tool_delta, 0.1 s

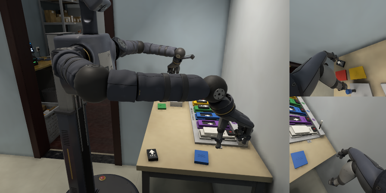R 274 363 566, 0 100 -1, 94 0 33, 79, tips 15 0 125, 24 93 126, 6 94 126, -10 40 66, -21 39 60. L 219 388 1473, -5 100 -1, 18 0 -98, 85, tips 15 4 124, 24 -96 125, 6 -97 125, -10 -40 66, -22 -39 59. Base. Camera 1346, 0 34 94, 100 1 0

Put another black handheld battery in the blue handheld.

R500500500500500500501i500500500m500500500l500500500 L478449502499503456500t500500500i500501500m500500500r500500500l500500500 B500500500
